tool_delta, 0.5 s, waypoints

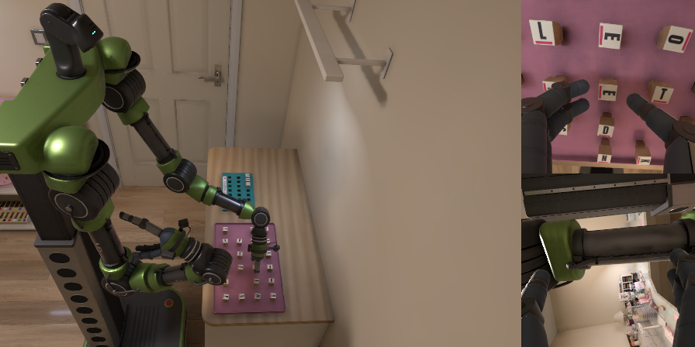R -257 829 601, -97 11 22, 10 99 -3, 126, tips 0 -75 146, 12 74 147, -12 74 147. L 109 1351 868, 0 100 2, 3 2 -100, 40, tips 0 29 145, 12 -29 147, -12 -28 147. Base. Camera 1410, 7 69 72, 100 -10 0

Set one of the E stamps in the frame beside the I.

R501500500500500500500 L500500520500500500477t500489500i500512500m500512500 B500500500
